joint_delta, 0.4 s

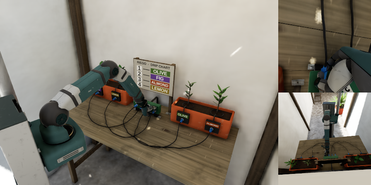R joints -11 66 78 1 -148, 763 99 55, 91 -16 -37, -29 38 -88, 2, tips 24 33 107, 18 56 110, 7 45 62. Torso joints 739. Base. Camera -102 -739 847, 58 67 -46, 75 -66 -1

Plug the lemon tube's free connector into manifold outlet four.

R499495507491501498t498523485i506476481m500500500 B500500500
